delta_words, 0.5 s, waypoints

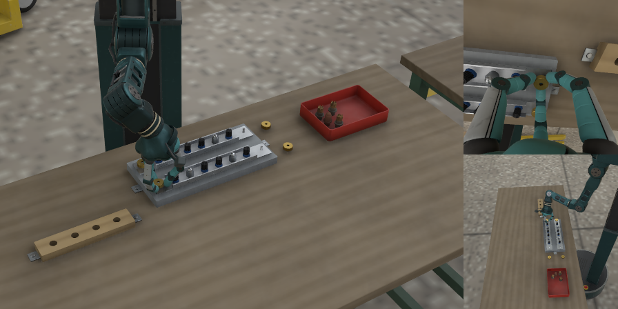R -126 1187 1370, 0 100 0, -99 0 -13, 21, tips 0 -18 153, 17 10 153, -17 10 153. Base. Camera 1229, 2 63 78, 100 -4 0

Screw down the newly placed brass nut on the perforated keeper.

R down 1 cw 24 close 18t500514493i481489489m520488488 B500500500
